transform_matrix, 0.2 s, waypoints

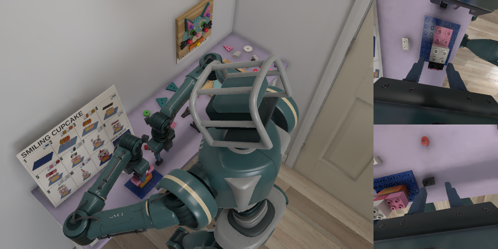R 348 22 58, 0 1 -100, 5 -100 -1, 42. L 337 166 89, -1 0 -100, -100 -4 1, 50. Base. Camera -244 543 1322, 39 -44 -81, -74 -67 0
right matrix: 0.999 0.050 0.005 0.348 0.049 -0.999 0.007 0.022 0.005 -0.006 -1.000 0.058; gripper: 0.042
left matrix: 0.043 -0.999 -0.012 0.337 -0.999 -0.044 0.004 0.166 -0.005 0.012 -1.000 0.089; gripper: 0.050
base: 0.000 0.000 0.000

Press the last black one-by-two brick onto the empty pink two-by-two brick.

right matrix: 0.999 0.049 0.005 0.348 0.049 -0.999 0.007 0.022 0.006 -0.006 -1.000 0.058
left matrix: 0.043 -0.999 -0.013 0.337 -0.999 -0.043 0.004 0.166 -0.005 0.013 -1.000 0.090
